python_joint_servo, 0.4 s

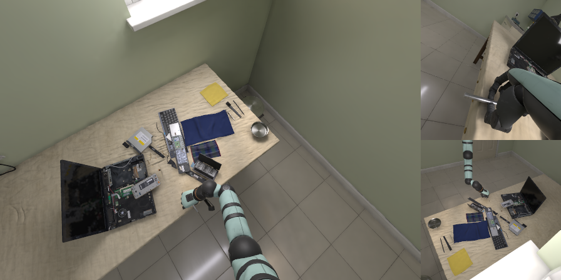R joints 26 8 50 -61 -48 -49, 329 35 757, 0 0 -100, 27 96 0, 0, tips 15 35 108, 21 53 109, 5 44 66, -12 41 58, -27 38 54. Torso joints 545. Base. Camera 246 -34 1726, 30 -22 -93, -59 -81 0
arm.servo_j([0.458, 0.146, 0.880, -1.070, -0.833, -0.862])
arm.gripper.move(0.000)
arm.move_thumb(0.015, 0.035, 0.108)
arm.move_index(0.021, 0.053, 0.109)
arm.move_middle(0.005, 0.044, 0.066)
arm.move_ring(-0.012, 0.041, 0.058)
arm.move_little(-0.027, 0.038, 0.054)
torso.move(0.545)
base.move(0.000, 0.000, 0.000)

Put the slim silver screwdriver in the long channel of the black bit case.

arm.servo_j([0.467, 0.109, 0.991, -1.123, -0.852, -0.750])
arm.move_thumb(0.017, 0.038, 0.107)
arm.move_index(0.022, 0.050, 0.107)
arm.move_middle(0.005, 0.045, 0.064)
arm.move_ring(-0.011, 0.041, 0.058)
arm.move_little(-0.027, 0.039, 0.052)
